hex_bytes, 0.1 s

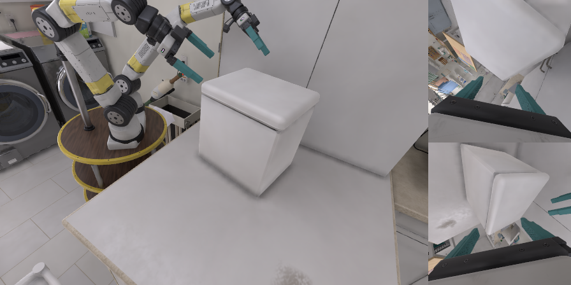R -14 232 695, 81 58 3, 26 -41 87, 110. L 219 217 916, 54 54 -65, 50 41 76, 85. Camera 710, 5 62 78, 100 -8 0

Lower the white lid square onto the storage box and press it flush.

done
